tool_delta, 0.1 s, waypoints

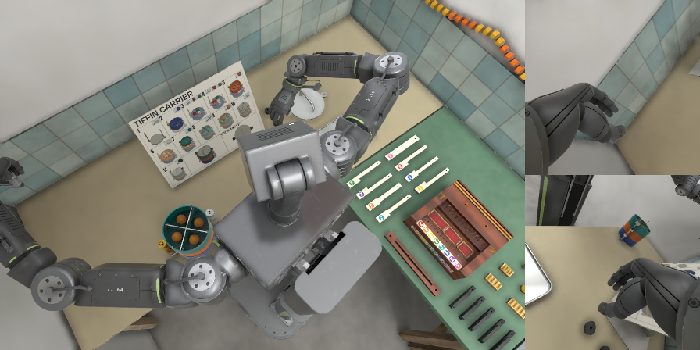R 76 1097 664, -1 100 -1, -58 -1 -81, 32, tips 13 17 104, 18 62 105, 3 61 105, -11 62 102, -23 64 92. L -660 894 351, 1 100 0, 34 0 -94, 24, tips 13 -21 104, 17 -57 105, 4 -58 105, -10 -58 102, -23 -60 92. Base. Camera 2026, 0 93 37, 100 0 0

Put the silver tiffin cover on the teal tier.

R501379520501500533499t499501500i500499500m500499500r500500500l500500500 L500500500501499500501t500500500i500499499m500500500r500500500l500501500 B500500500
